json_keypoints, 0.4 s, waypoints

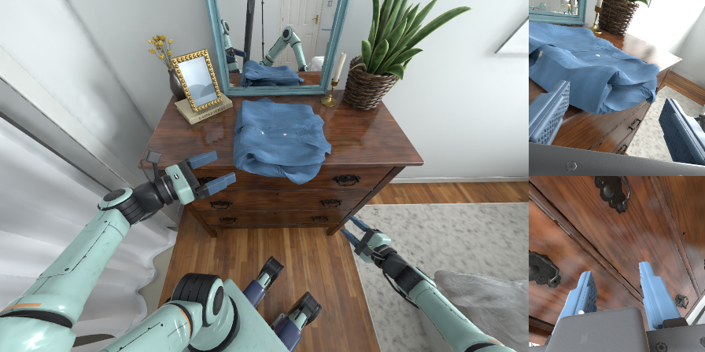R 417 -18 691, 37 80 -46, -65 -13 -75, 47. L 175 333 943, 98 -17 -12, -16 -98 11, 94. Head 44 55. Camera 48 50 1311, 41 40 -82, 70 -72 0
{"right": {"points": [372.2, -114.3, 746.2, 438.7, -13.4, 715.8, 395.2, -22.2, 665.5]}, "left": {"points": [58.1, 354.0, 957.5, 166.4, 277.5, 948.9, 184.4, 389.4, 936.4]}, "head": [0.769, 0.960]}

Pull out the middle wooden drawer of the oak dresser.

{"right": {"points": [431.8, -64.4, 664.9, 493.4, 34.9, 623.5, 468.5, 9.7, 572.5]}, "left": {"points": [58.3, 354.3, 957.6, 166.5, 277.7, 949.0, 184.7, 389.6, 936.6]}}
